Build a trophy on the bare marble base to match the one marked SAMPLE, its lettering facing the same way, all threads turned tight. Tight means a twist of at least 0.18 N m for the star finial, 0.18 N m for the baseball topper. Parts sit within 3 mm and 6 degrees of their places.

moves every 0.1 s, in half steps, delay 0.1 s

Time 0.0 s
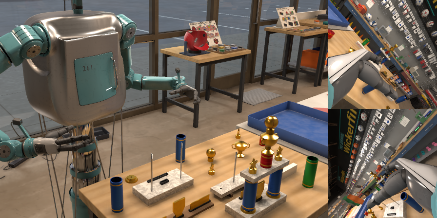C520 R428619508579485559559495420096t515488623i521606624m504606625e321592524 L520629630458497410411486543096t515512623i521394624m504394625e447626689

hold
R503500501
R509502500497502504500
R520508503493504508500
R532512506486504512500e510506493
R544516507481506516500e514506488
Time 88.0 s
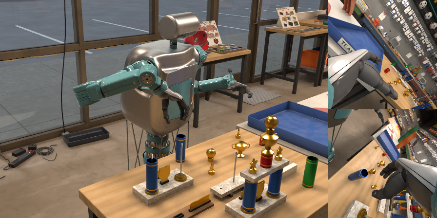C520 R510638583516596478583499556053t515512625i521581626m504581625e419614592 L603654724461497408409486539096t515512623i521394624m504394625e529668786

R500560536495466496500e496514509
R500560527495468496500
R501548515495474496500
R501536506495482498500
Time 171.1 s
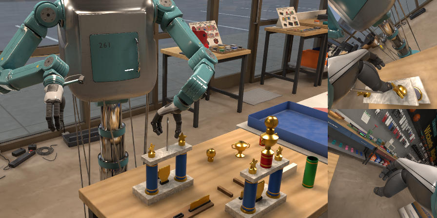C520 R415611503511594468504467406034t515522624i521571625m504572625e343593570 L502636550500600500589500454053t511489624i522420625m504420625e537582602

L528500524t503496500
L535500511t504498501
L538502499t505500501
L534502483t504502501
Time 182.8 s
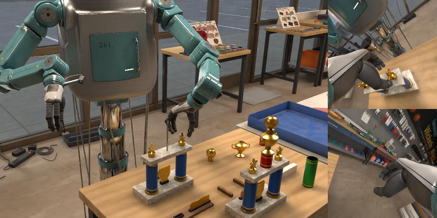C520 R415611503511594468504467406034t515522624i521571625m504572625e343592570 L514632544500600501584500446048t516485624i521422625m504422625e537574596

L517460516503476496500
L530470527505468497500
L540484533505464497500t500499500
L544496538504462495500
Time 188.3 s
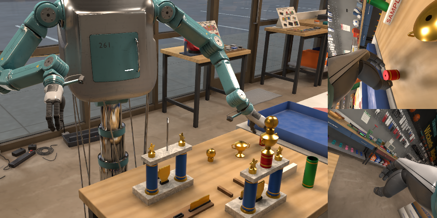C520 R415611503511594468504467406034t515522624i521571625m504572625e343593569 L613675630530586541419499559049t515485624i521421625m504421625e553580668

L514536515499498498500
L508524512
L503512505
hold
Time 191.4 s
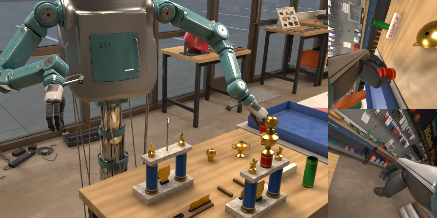C520 R415611503511594468504467406034t515522624i521571625m504572625e343593570 L611661622540587530439500579030t516476624i522431625m504430625e559567673

L463440436500538500500
L462442434501540502500
L461444433501540502500
L462446432498538501500
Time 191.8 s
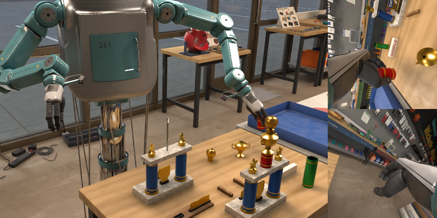C520 R415611503511594468504467406034t515522624i521571625m504572625e343593570 L603648608547586518465500593030t516476624i521431625m504430625e563555673

L462448432498538501500
L461446433498538501500
L459446433500538500500
L457448434500538500500
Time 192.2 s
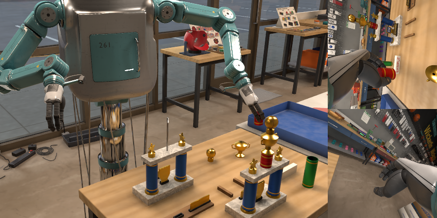C520 R415611503511594468504467406034t515522624i521571625m504572625e343593570 L595636593550587504492500600030t516476624i521431625m504430625e565549671

L454448436498538501500
L451446440498538501500
L450446442500538500500t501476493
L448446443500538500500
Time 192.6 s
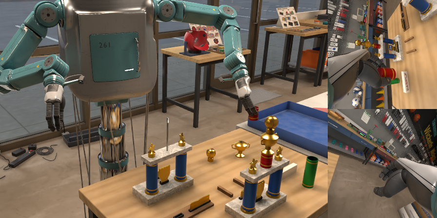C520 R415611503511594468504467406034t515522624i521571625m504572625e343593570 L585625578549587489520501598030t516476624i521431625m504430625e566546669

L445446445500540500500
L444446448500540500500
L441446452501538502500
L439446455501538502500
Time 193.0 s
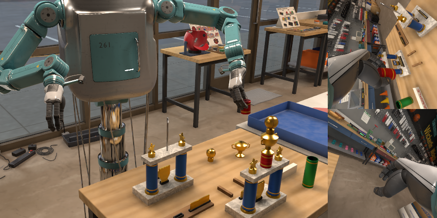C520 R415611503511594468504467406034t515522624i521571625m504572625e343593570 L573613566544587476547500588030t516476624i521431625m504430625e567547667

L435446457500540500500
L434446460498540501500
L433446462498538501500
L432446465500538500500
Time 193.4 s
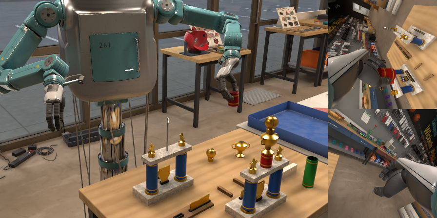C520 R415611503511594468504467406034t515522624i521571625m504572625e343593570 L559601557535587464571501571030t516476624i521431625m504430625e568551661

L431446466500538500500
L430448469500538500500
L427450472500538500500
L425450473501538502500
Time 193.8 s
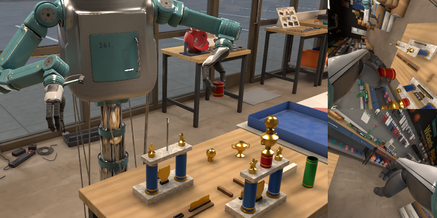C520 R415611503511594468504467406034t515522624i521571625m504572625e343593570 L543590549524587456588501548030t516476624i521431625m504430625e568557650

L423452472501538502500
L423458472500538500500
L420466471500538500500
L417476471500538500500e479504421
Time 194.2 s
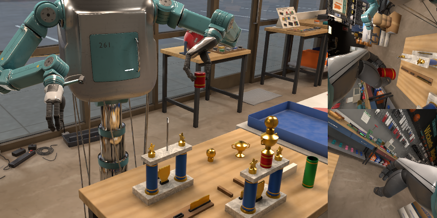C520 R415611503511594468504467406034t515522624i521571625m504572625e343593570 L526580543510587451598501521030t516476624i521431625m504430625e566560634

L416496472498538501500
L421518473498538501500
L434548478501538502500
L452570482500538500500
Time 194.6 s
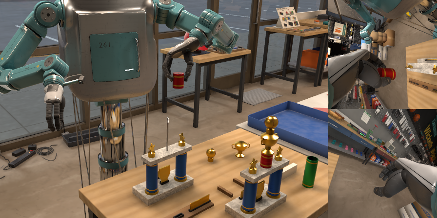C520 R415611503511594468504467406034t515522624i521571625m504572625e343592570 L508581537495587450600501492030t516476624i521431625m504430625e560563618

L471584488500536500500
L486584494500534500500
L495570498500524500500
L497552499500512500500
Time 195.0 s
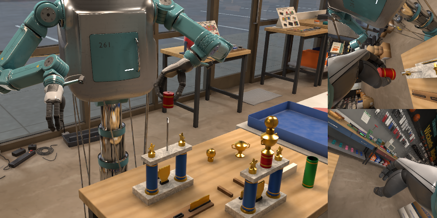C520 R415611503511594468504467406034t515522624i521571625m504572625e343592570 L502598535482587454594502467030t516476624i521431625m504430625e553570611

L500528500
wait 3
L500500500
hold
hold
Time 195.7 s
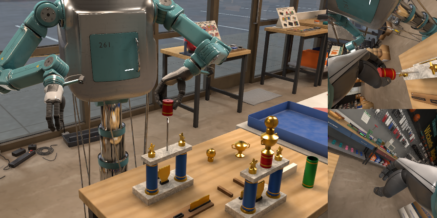C520 R415611503511594468504467406034t515522624i521571625m504572625e343592570 L501604535481587454593501464030t516476624i521431625m504430625e551573611

hold
hold
L502498499
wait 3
L500504500504500498500
L501506497507500496500
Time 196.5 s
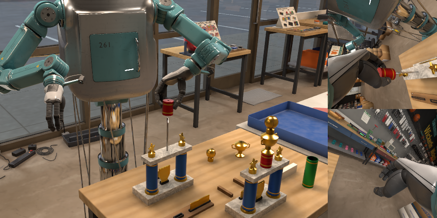C520 R415611503511594468504467406034t515522624i521571625m504572625e343592570 L502603535481587454593501464030t516476624i521431625m504430625e551572611

L501506497511500495500
L499506498511500495500
hold
hold
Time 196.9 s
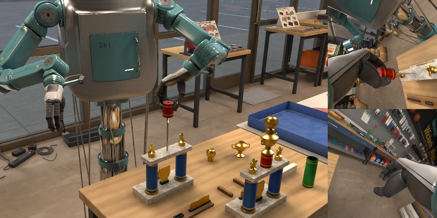C520 R415611503511594468504467406034t515522624i521571625m504572625e343592570 L502605535484591461593501464030t516476624i521431625m504430625e550571608

hold
L500502500
L500508500
L500512500
L500512500
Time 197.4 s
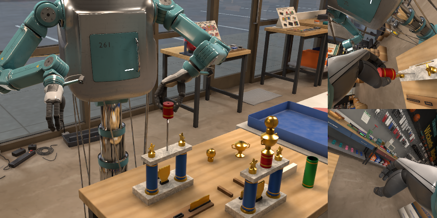C520 R415611503511594468504467406034t515522624i521571625m504572625e343592570 L502606535484591461593501464030t516476624i521431625m504430625e550572608

L500508500
hold
L500502500
Lt500476493m501508498
hold
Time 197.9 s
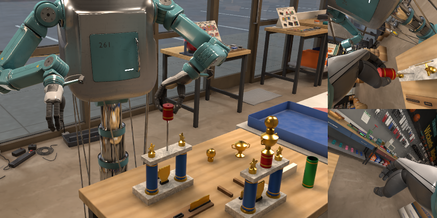C520 R415611503511594468504467406034t515522624i521571625m504572625e343592570 L502607535484590461593501464030t516476624i521431625m504430625e550572608

L500510500
L500528500
L502550499
L502566499
